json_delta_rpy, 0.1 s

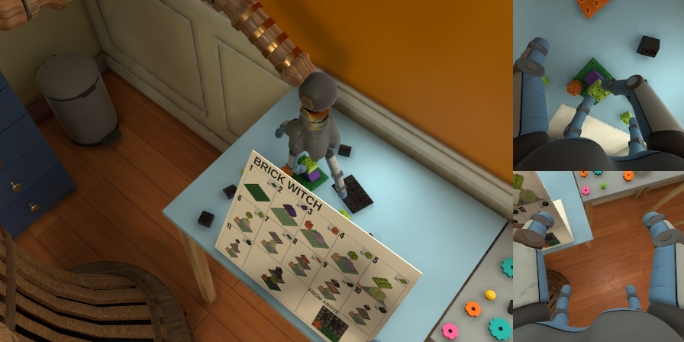R 645 -417 236, 49 9 -87, -36 -89 -29, 195, tips 0 -110 179, 109 0 179, 0 109 179, -109 0 179. L 725 186 57, 0 0 -100, 89 45 0, 25, tips 0 22 178, 116 0 177, 0 -23 179, -120 0 175. Base. Camera 460 -470 1198, 10 50 -86, 97 -22 -2

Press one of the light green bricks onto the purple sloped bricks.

{"left": {"position": {"x": 0.1, "y": 0.1, "z": -1.7}, "grip": 0.05}}
